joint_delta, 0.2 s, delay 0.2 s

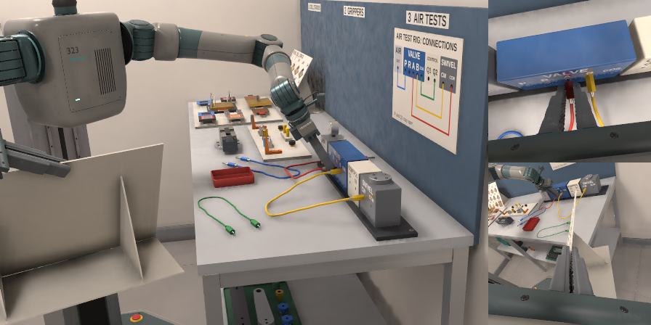R joints 97 84 -101 93 -29 72 -50, 522 -426 1163, 14 86 -49, 76 -41 -50, 3. L joints 75 55 -95 107 -133 80 101, 645 405 931, 37 31 -88, 65 -76 0, 15. Torso joints 802. Base. Camera 1333 -977 1450, -56 77 -31, 82 57 -6

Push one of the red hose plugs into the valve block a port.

R500498500498501501503497 L499500501487495492494485 B500500500
